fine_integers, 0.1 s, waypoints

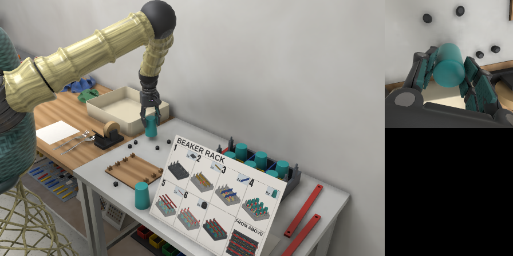R 705 54 97, 0 0 -100, -96 28 0, 48. Camera -37 -1252 926, 52 69 -50, 81 -59 2
70505,5447,9721,18788,-25173,59,4826

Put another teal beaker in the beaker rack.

71214,-373,13096,18741,-25227,30,3799
